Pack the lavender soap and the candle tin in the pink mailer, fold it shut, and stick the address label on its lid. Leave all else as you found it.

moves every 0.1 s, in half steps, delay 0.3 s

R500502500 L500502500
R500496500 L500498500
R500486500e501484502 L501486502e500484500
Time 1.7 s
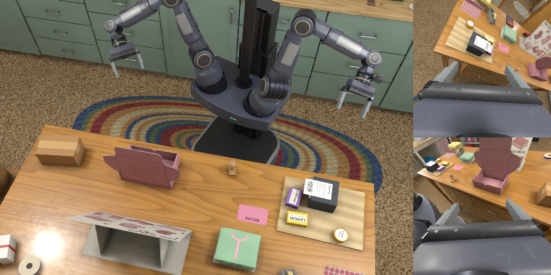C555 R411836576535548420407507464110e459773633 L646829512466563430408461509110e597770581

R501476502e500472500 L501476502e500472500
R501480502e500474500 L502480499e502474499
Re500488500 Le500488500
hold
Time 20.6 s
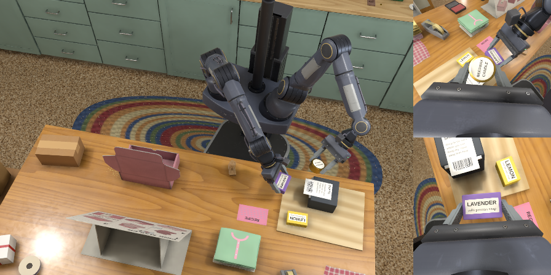C555 R575880459546585475454498411085e515796538 L607849459434564461449500586056e620767543

R404484558500522500500
R406480558498522501500
R404478558498524501500e453460562
R404476555497526500500e457464564
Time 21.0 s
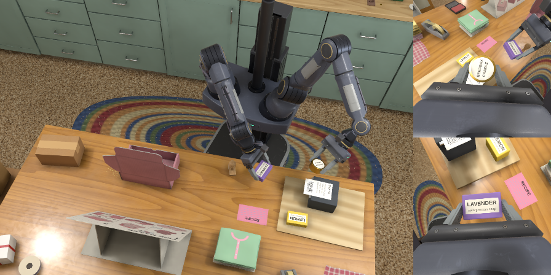C555 R555877471542584467441498419085e503782550 L607849459434564461449500586056e620767543

R405474552499526498500e465468569
R403472553497526500500e471470574
R406472554497526500500e475476576
R405470557497528500500e476478580
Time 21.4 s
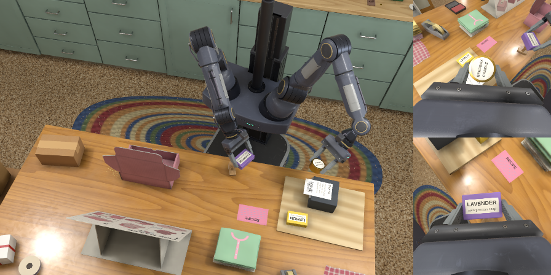C555 R535872483536584459428497431085e492773564 L607849458434564461449500586056e620767543

R407470555494528499500e476482585
R410470556492526496500e476488588
R412470562489526495500e476494595
R413468564487526495500
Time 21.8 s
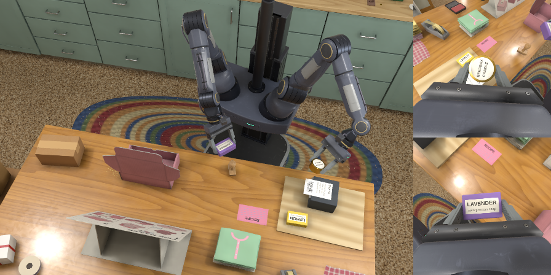C555 R515865495528583451416496447085e485766583 L607849459434564461449500586056e620767543

R415468564487526495500
R417468566485526493500
R418466567483526493500
R419468569483526493500
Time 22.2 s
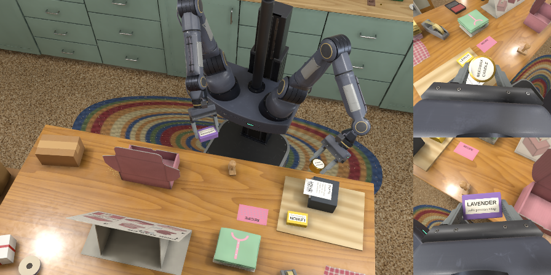C555 R496858508519577440406496465085e480765606 L607849459434564461449500586056e620767543

R433474557485522493500
R444480546487518495500 L500500503
R470490526
R490498510
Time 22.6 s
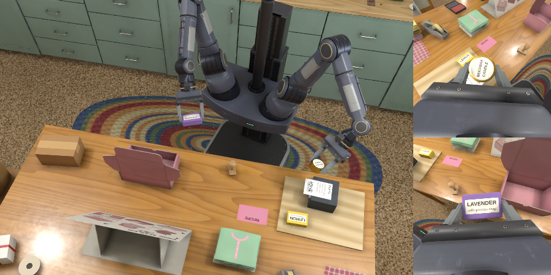C555 R479851522511569428401498484085e480769631 L607849459434564461449500586056e620767543

hold
hold
hold
hold
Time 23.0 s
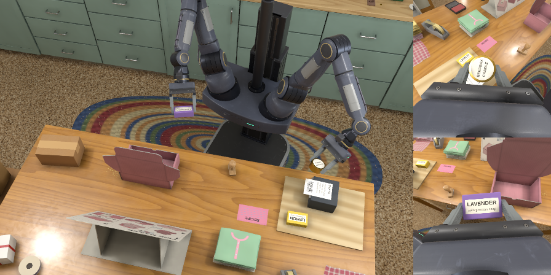C555 R472848528506564423400500491085e482772641 L607848459434564461449500586056e620767543

R498502501
R498504501
hold
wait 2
B500498501
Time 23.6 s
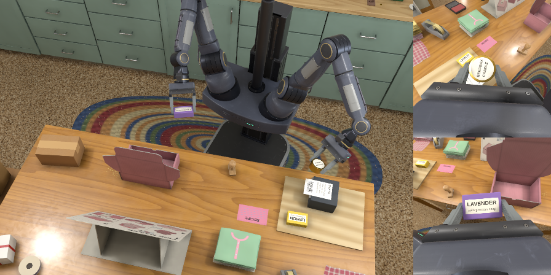C555 R472848528506564424400499491085e482772640 L607849459434564461449500586056e620767543

B501491503
B501481507
B502470511
B502461515
B502452518
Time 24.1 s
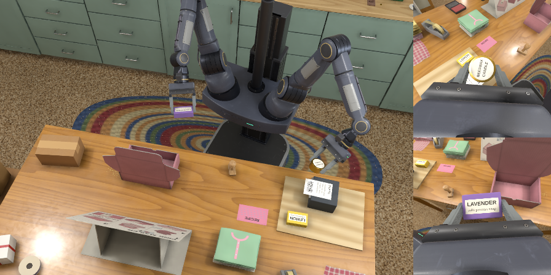C555 R472848528506564424400499491085e480772640 L607849459434564460448500586056e619767543

B503445521
B505440522
B506435524
B506434525
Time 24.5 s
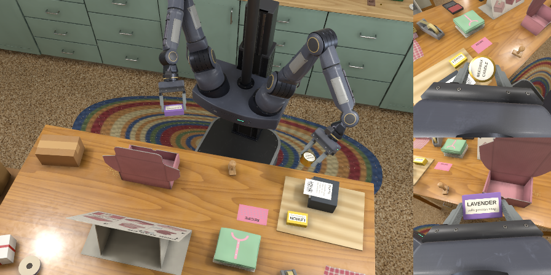C555 R460848531510564424401499487085e464772643 L597848468436564458445500583056e607767552

B506432526
B506431526
B506431526
B506435525
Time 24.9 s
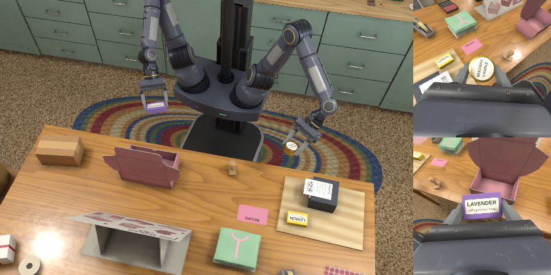C555 R439848534515564425402499480085e436772646 L581848481439564453439500579056e584767565

B505441522
B504446520
B503454517
B502461515
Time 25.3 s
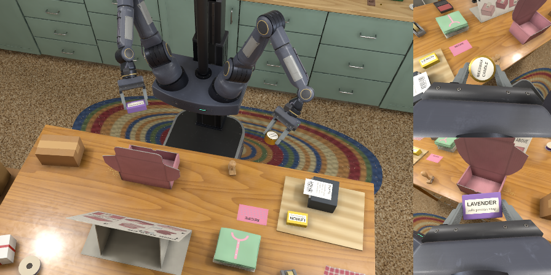C555 R417848536521564426404500473085e405772647 L562848494443564449433501574056e560767577

B502471511
B501481507
B501492503
hold
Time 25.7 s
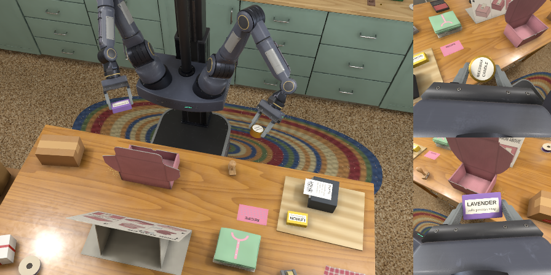C555 R403848536524564427405500468085e384772646 L550848501446564446430500571056e542767585

R503502500500502500500
hold
hold
hold
